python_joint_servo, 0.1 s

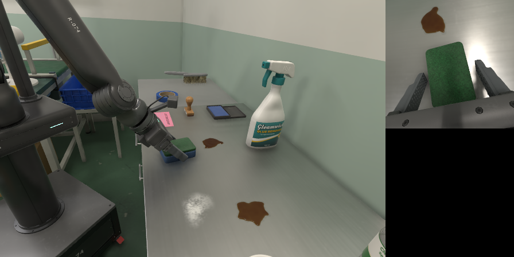R joints 2 36 14 114 -93 -21 -129, 635 209 26, 37 54 -75, 82 -57 -1, 85. Camera 900 -180 359, -42 76 -50, 86 51 5
arm.servo_j([0.033, 0.630, 0.251, 1.998, -1.619, -0.364, -2.252])
arm.gripper.move(0.085)

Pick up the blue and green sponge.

arm.servo_j([0.034, 0.630, 0.253, 1.999, -1.617, -0.363, -2.255])
arm.gripper.move(0.050)
